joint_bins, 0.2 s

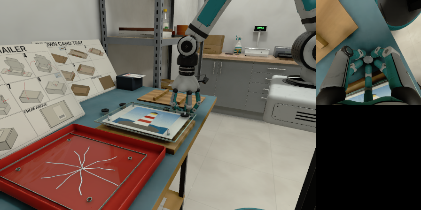R joints -12 19 130 0 31 -83, 444 79 20, 0 0 -100, -8 100 0, 31, tips 0 -25 145, 22 -7 145, 14 19 145, -13 19 145, -22 -7 145. Torso joints 662. Base. Camera 168 779 315, 46 -82 -34, -87 -50 3

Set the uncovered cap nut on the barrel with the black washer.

128 131 128 128 126 128 54 128 128 128 128 127 128 128 129 128 128 128 128 128 128 128 128 128 128 128
